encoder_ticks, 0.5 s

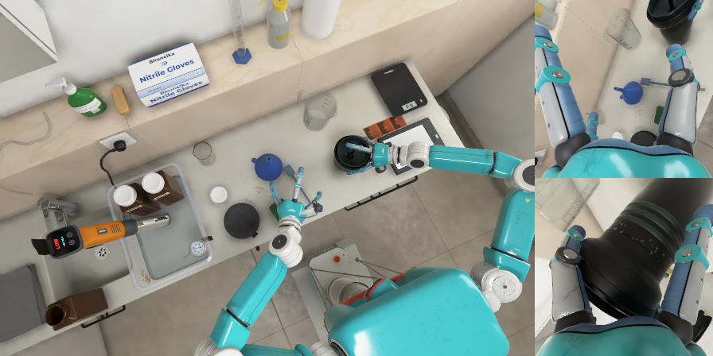R joints 97 66 -99 103 119 -10 -109, 577 -125 133, 49 71 -50, -83 56 0, 122, tips 0 -69 124, 94 0 111, 0 67 125, -94 0 111. L joints 125 76 -104 121 -105 31 -36, 523 142 274, 69 -49 -53, -59 -81 0, 126, tips 0 73 123, 96 0 109, 0 -73 123, -96 0 108. Torso joints 372. Camera 403 285 1150, 21 -9 -97, -40 -92 0
3157,2799,917,3218,3404,1932,813,122,0,-69,124,94,0,111,0,67,125,-94,0,111,3468,2912,868,3421,853,2403,1634,126,0,73,123,96,0,109,0,-73,123,-96,0,108,372

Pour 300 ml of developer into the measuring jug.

3160,2796,913,3218,3403,1934,816,106,0,-58,127,92,0,113,0,54,128,-92,0,113,3468,2912,868,3421,853,2402,1633,126,0,74,122,96,0,109,0,-73,124,-96,0,108,372
